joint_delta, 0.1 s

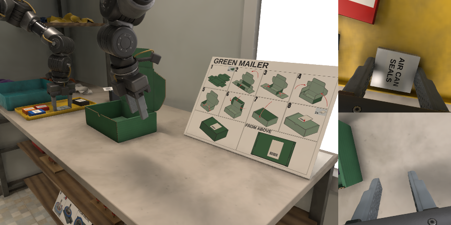R joints 96 43 -114 134 -64 -31 0, 447 -240 140, 35 12 -93, -5 -99 -14, 40. L joints 87 41 -123 101 -65 -14 59, 469 373 20, 1 18 -98, 100 -2 0, 57. Torso joints 802. Base. Camera 22 -817 354, 65 70 -29, 73 -69 0

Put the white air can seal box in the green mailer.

L500500501499500500501495 B500500500
